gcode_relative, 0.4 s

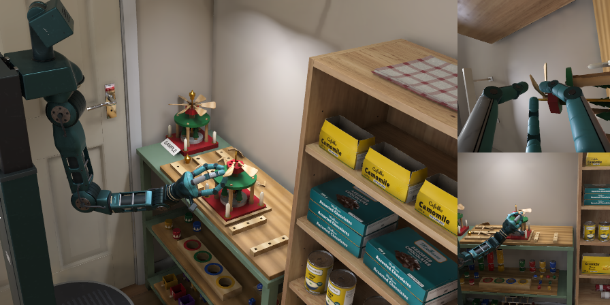R 475 -314 194, 84 -40 37, 55 57 -61, 24, tips 0 -20 153, 17 10 153, -18 10 153. Base. Camera -423 -1644 1193, 50 71 -50, 83 -55 4

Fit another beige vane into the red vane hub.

G91 G1 X-17.7 Y44.1 Z1.0 A11.8 B-18.5 C-0.7 S13.5
M100 (thumb) 0.0 2.6 0.3
M100 (index) -3.4 -2.1 -1.2
M100 (middle) 3.6 -2.6 -1.2
